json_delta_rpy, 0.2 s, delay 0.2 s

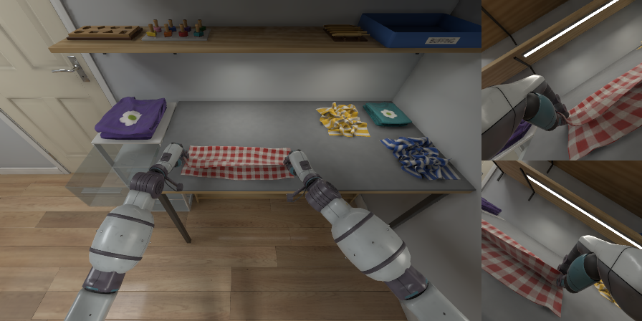R 706 -211 853, 62 10 -78, 77 12 63, 0, tips 20 49 153, 31 64 155, 6 62 153. L 746 257 852, 61 -11 -78, -78 12 -62, 0, tips 17 -52 153, 31 -61 154, 5 -67 155. Base. Head 0 49. Camera 162 0 1494, 66 0 -75, 0 -100 0

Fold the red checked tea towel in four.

{"right": {"position": {"x": -0.2, "y": 0.0, "z": 0.6}}}
